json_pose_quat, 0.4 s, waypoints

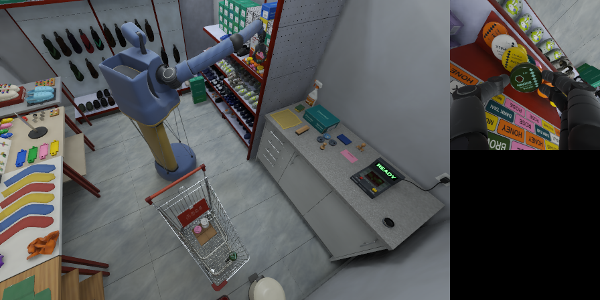R 1013 -561 1233, 20 3 -98, -21 98 -1, 59, tips 0 -41 176, 15 40 178, -15 40 178. Base. Camera -802 -1289 2178, 51 32 -80, 55 -84 2
{"arm": {"position": [1.013, -0.561, 1.233], "rotation": [0.102, -0.105, 0.989, 0.004], "gripper": 0.059, "thumb": [0.000, -0.041, 0.176], "index": [0.015, 0.040, 0.178], "middle": [-0.015, 0.040, 0.178]}, "base": [0.000, 0.000, 0.000]}

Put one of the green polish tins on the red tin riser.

{"arm": {"position": [1.019, -0.565, 1.224], "rotation": [0.106, -0.104, 0.989, 0.000], "gripper": 0.044, "thumb": [0.000, -0.028, 0.173], "index": [0.015, 0.031, 0.176], "middle": [-0.015, 0.031, 0.176]}}
